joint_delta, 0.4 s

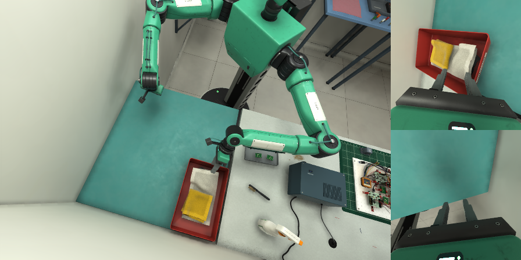R joints 97 20 -107 76 97 -98 20, 649 -152 144, -16 -32 -93, 58 -79 17, 36. L joints 88 63 -92 109 -126 75 0, 652 389 168, 53 22 -82, -63 -54 -55, 45. Torso joints 635. Base. Camera 878 399 1020, -29 -23 -93, -79 61 10

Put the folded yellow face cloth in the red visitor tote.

done
